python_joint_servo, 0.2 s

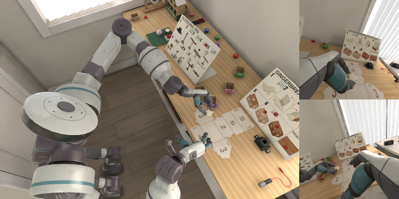R joints 75 27 -22 133 47 -88 77, 657 -3 986, 6 74 -67, 100 -7 1, 119, tips 21 -14 152, 30 130 154, 6 130 155. L joints -34 118 59 122 33 -41 138, 786 184 895, 35 -66 -67, -87 -49 3, 9, tips 22 -39 153, 23 -82 154, 9 -55 79. Torso joints 281. Base. Camera 511 -339 1915, -4 53 -85, 99 -6 -9
right.servo_j([1.302, 0.466, -0.386, 2.327, 0.817, -1.543, 1.349])
right.gripper.move(0.119)
right.move_thumb(0.021, -0.014, 0.152)
right.move_index(0.030, 0.130, 0.154)
right.move_middle(0.006, 0.130, 0.155)
left.servo_j([-0.594, 2.054, 1.023, 2.129, 0.579, -0.708, 2.414])
left.gripper.move(0.009)
left.move_thumb(0.022, -0.039, 0.153)
left.move_index(0.023, -0.082, 0.154)
left.move_middle(0.009, -0.055, 0.079)
torso.move(0.281)
base.move(0.000, 0.000, 0.000)

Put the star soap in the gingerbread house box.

right.servo_j([1.301, 0.466, -0.385, 2.326, 0.818, -1.541, 1.348])
left.servo_j([-0.661, 2.152, 1.048, 2.069, 0.512, -0.653, 2.463])
left.gripper.move(0.000)
left.move_thumb(0.023, -0.048, 0.151)
left.move_index(0.024, -0.073, 0.153)
